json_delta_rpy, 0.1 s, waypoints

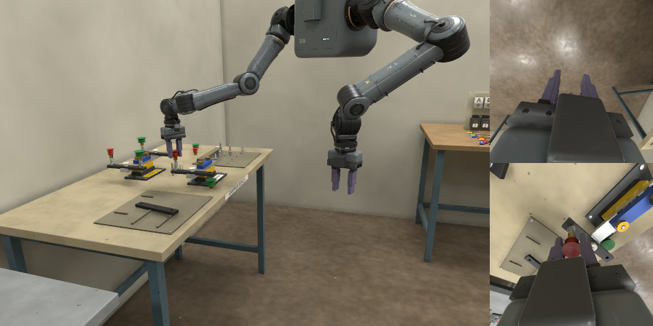R 573 -343 145, 0 0 -100, -100 -1 0, 32. L 301 371 137, 0 0 -100, 30 -96 0, 41. Base. Camera 1145 1121 544, -52 -81 -28, -84 54 -3

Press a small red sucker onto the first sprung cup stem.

{"right": {"position": {"x": -0.4, "y": -0.4, "z": -9.9}, "rotation": {"roll": -0.2, "pitch": 0.0, "yaw": -0.3}, "grip": 0.21}, "left": {"position": {"x": 0.0, "y": 0.0, "z": -0.1}, "rotation": {"roll": 0.2, "pitch": 0.2, "yaw": -0.3}}}
